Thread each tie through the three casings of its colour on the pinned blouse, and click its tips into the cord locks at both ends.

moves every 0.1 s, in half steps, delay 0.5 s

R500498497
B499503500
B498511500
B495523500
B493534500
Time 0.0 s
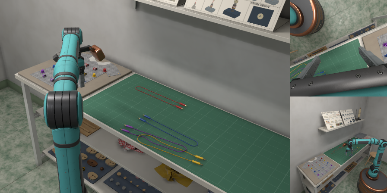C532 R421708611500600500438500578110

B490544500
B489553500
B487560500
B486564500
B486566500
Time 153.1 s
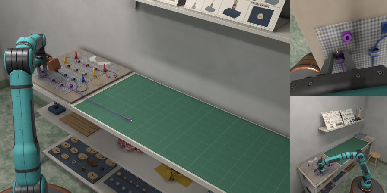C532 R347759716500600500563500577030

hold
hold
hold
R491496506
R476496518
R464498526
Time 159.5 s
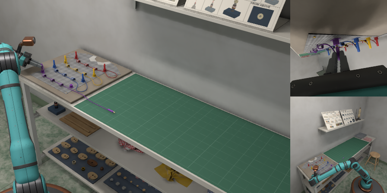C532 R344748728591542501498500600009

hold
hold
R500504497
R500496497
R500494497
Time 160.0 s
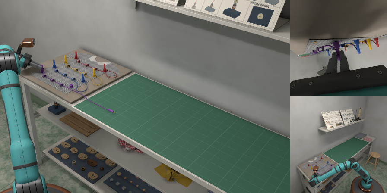C532 R344750728591540502498500600009

hold
R500494497501500501500
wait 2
R500496497500500500515
R497494497501500501500
R490474498501500507500
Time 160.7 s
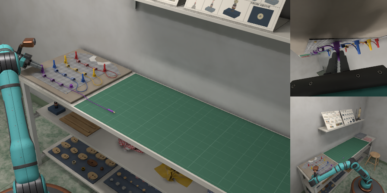C532 R344750728591542501499501600009

R483452497500500517506
R493436493499498537500
R513438488499492551500
R542454468496476554500
R562472446495460547500
R576486429494446539500
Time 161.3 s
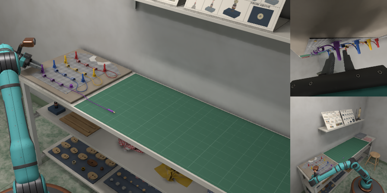C532 R344749728590543501499500600024

R581492422492440535500
R584494419490438532500
R586496417487436532500
R592494414482434531500
R596494413480432531500
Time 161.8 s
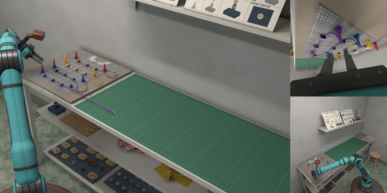C532 R349739723570571509486501599030

R598492411475430526500
R602494410471428525500
R604494409467426521500
R608494407464424518500
R611496404462424512500
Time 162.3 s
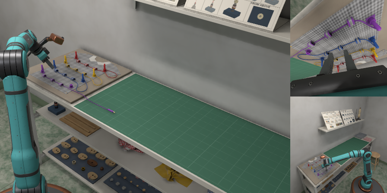C532 R368738706539588528441501581030

R614498402462424509500
R616502402462426504500
R618506400463428499500
R621510400465430495500
R621512400466432491500
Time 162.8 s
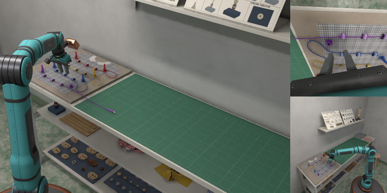C532 R392738686508598519407501536030

R619514402468434487500
R618514403471434484500
R619514405472434480500
R618516406474436478500
R608530413479446478500
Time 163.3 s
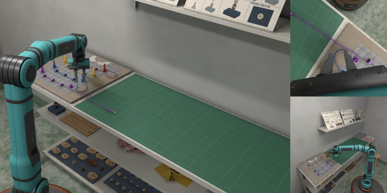C532 R418739664501600492402500479030

R595544423485458481500
R572554442490472487500
R547552460
R526534478
R510516490
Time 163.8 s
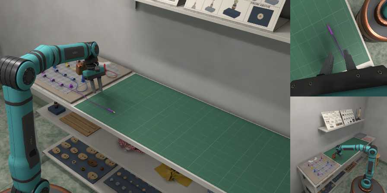C532 R445743643521595476425500434030

hold
hold
hold
R499514499
R497528500
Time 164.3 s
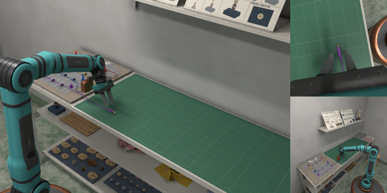C532 R460754631533591475440500420030

R497538503
R497536503
R499528501
R499520499
hold
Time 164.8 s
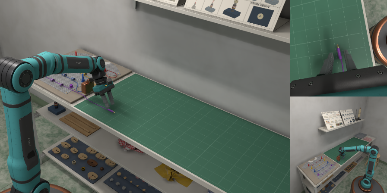C532 R460756631534591475440500420030

hold
R500500497500500500470
hold
hold
hold
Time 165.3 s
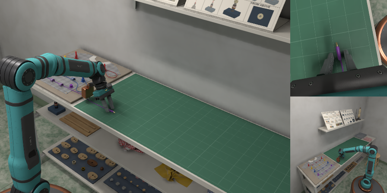C532 R460763631534591475440500420030

hold
hold
R497478497506500506500
R493454501510500513500
R476432518519502526500
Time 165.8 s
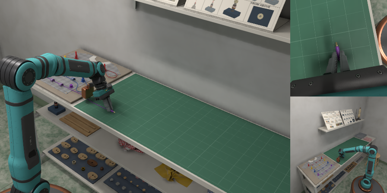C532 R460763631534590475440500420009

R453430540528506534500
R427444565533510543500
R411458580539514546500
R401468587542514549500
R399472589544516549500
R398472587547516549500
R399474586547516549500
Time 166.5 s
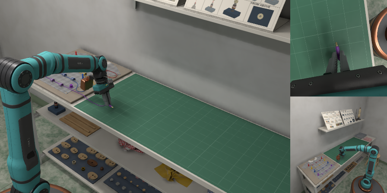C532 R456754634521596484439500421009

R401474584549514548500
R402476583549514545500
R401480582550516543500
R401480579552516542500
R404484573550514541500
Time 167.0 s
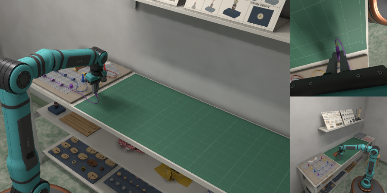C532 R435746653485598514431500428009

R412488568550512538500
R428500552543510533500
R450512537538506528500
R471520519525502517500
R487524507
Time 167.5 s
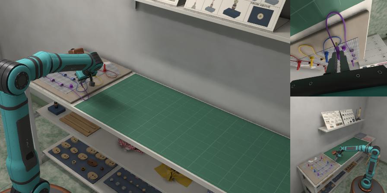C532 R413741672458575551423500436009

R494518500
hold
hold
hold
R500502497
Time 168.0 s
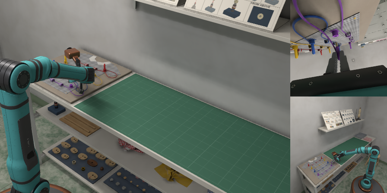C532 R398742684448544573419500442009

R500506497
R500514497
R500516497
R500520497
R500520497
R500522497
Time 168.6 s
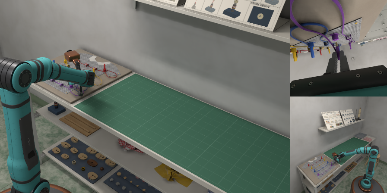C532 R397745684447543573419500441009

R499524499
R499520499497500500500
hold
hold
hold
